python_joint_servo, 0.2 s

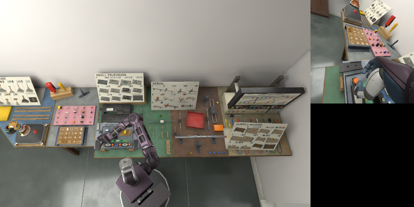R joints 93 24 -114 106 57 -55 94, 482 18 885, -20 15 -97, 98 11 -19, 11, tips 15 23 91, 15 56 92, 6 37 62, -8 34 56, -18 33 50. Torso joints 665. Base. Camera -92 -28 2472, 32 -29 -90, -66 -75 1
arm.servo_j([1.617, 0.418, -1.996, 1.850, 0.994, -0.968, 1.644])
arm.gripper.move(0.011)
arm.move_thumb(0.015, 0.023, 0.091)
arm.move_index(0.015, 0.056, 0.092)
arm.move_middle(0.006, 0.037, 0.062)
arm.move_ring(-0.008, 0.034, 0.056)
arm.move_little(-0.018, 0.033, 0.050)
torso.move(0.665)
base.move(0.000, 0.000, 0.000)

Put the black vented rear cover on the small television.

arm.servo_j([1.682, 0.424, -1.984, 1.875, 1.070, -0.989, 1.620])
arm.move_little(-0.017, 0.033, 0.050)
torso.move(0.662)
